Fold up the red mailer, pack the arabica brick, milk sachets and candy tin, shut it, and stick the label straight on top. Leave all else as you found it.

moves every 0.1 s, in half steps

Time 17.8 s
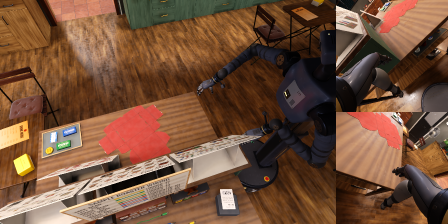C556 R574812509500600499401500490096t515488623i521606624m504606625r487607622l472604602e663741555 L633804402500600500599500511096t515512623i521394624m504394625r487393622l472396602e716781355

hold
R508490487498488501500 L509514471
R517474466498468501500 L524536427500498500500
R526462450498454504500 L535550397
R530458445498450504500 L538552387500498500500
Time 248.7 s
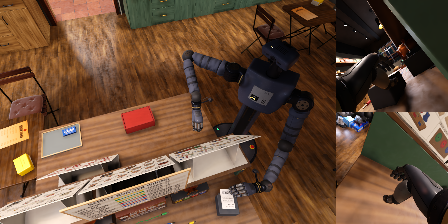C556 R553809431501600492511492401063t515508625i521586625m504586626r487586622l473588609e536738534 L598824323413547485546588509030t515476624i521430625m504431625r487430622l473428609e697810391

hold
hold
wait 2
L502502499
L503502498
hold
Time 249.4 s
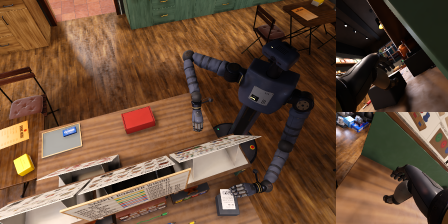C556 R553809431501600492511492401063t515508625i521586625m504586626r487586622l473588609e536738534 L598824323413547485546588509030t515476624i521430625m504431625r487430622l473428609e697810391

hold
hold
Lt500496501i500505500m500505500r500505500l500505500
hold
Lt500496500m500506500r500505500l500505500
Lt500494500i500505500m500506500r500505500l500505500
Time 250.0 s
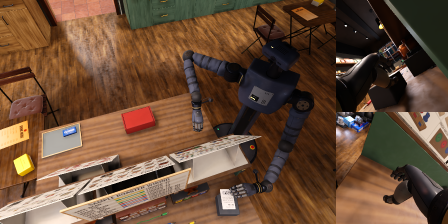C556 R553809431501600492511492401063t515508625i521586625m504586626r487586622l473588609e536738534 L598824322413547485546588509021t515472625i521435625m504437626r487435622l473433609e697810391

Li500505500m500506500r500505500l500505500
Lt500496500i500505500m500506500r500505500l500504500
Lt500495500i500505500m500506500r500505500l500504500
Lt500495500i500505500m500506500r500505500l500504500
Lt500495500i500505500m500506500r500505500l500504500
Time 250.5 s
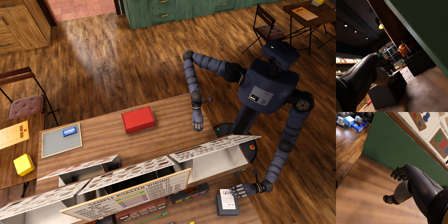C556 R553809431501600492511492401063t515508625i521586625m504586626r487586622l473588609e536738534 L598824322413547485546588509005t515464625i521443626m504446626r487443622l473440609e697810391

Lt500495500i500505500r500505500l500505500
Lt500495500i500505500m500501499r500505500l500504500
Lt500496498i500501499m501503498r500507500l500508500
Lt501491496i499503498m501505497l500507500
Lt501487494i499505497m501507497r501502499
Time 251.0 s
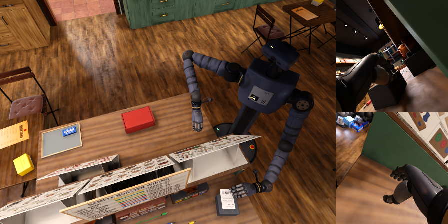C556 R553809431501600492511492401063t515508625i521586625m504586626r487586622l473588609e536738534 L598823322413547484546588509000t515462624i521446625m504447626r487450622l472449609e697810391

L500494497t501486495i499507498r501503499
L500480493500500500500i500506498
L501468487t501488496r500502499e503496493
L501464484i500507497r500502499
L502460486t500490497m500504498
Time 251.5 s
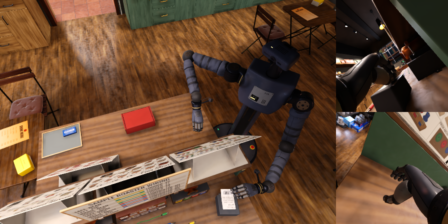C556 R553809431501600492511492401063t515508625i521586625m504586626r487586622l473588609e536738534 L597817320413547485546588508000t516458623i521446625m504449625r488452621l473450609e697809389

L504458488i499508497
L503454493
L499450498
L498444501
L500438503
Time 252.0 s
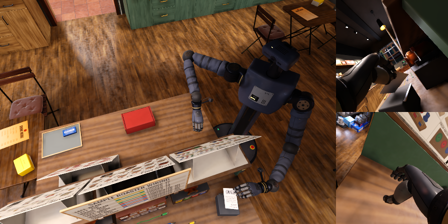C556 R553809431501600492511492401063t515508625i521586625m504586626r487586622l473588609e536738534 L598805319413547484546588509000t516458624i521446625m504449625r488453621l473450609e702806385

L510440510
L529450521
L549468531
L564480538e571504528
L572488542500498500500e575504537
